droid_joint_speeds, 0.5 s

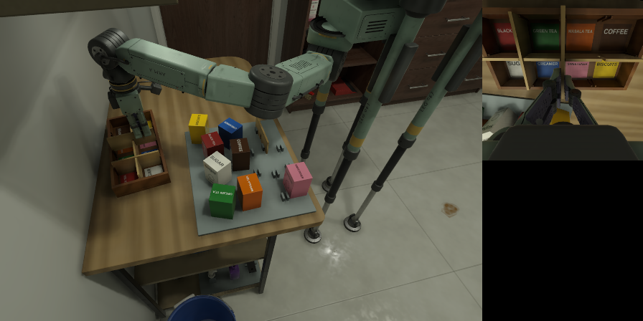R joints -45 102 85 78 80 98 140, 812 57 885, 0 0 -100, 11 -99 0, 4. Torso joints 580. Base. Camera 681 687 1410, -17 -64 -75, -97 26 1

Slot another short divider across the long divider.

[0.00, -0.03, 0.02, 0.02, 0.02, -0.03, -0.01, 1.00, 0.000, 0.000, 0.000, 0.000]
